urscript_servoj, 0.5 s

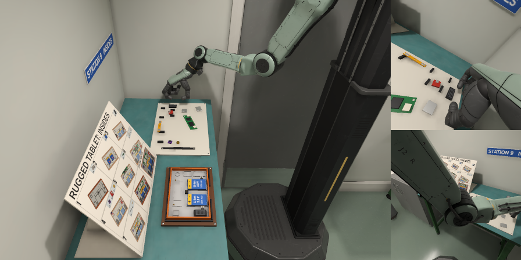R joints 42 17 69 32 -63 -46, 570 -286 36, 1 15 -99, 100 -5 0, 26, tips 22 25 128, 22 87 130, 8 53 90, -14 48 80. Torso joints 792. Camera 526 906 761, -4 -79 -61, -100 3 3
servoj([0.7391, 0.2999, 1.1964, 0.5572, -1.1058, -0.7943])
rq_move(198)
set_thumb([0.022, 0.025, 0.128])
set_index([0.022, 0.087, 0.130])
set_middle([0.008, 0.053, 0.090])
set_ring([-0.014, 0.048, 0.080])
set_torso([0.792])

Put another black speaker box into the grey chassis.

servoj([0.7454, 0.3168, 1.1431, 0.5653, -1.0724, -0.8249])
rq_move(199)
set_index([0.022, 0.088, 0.130])
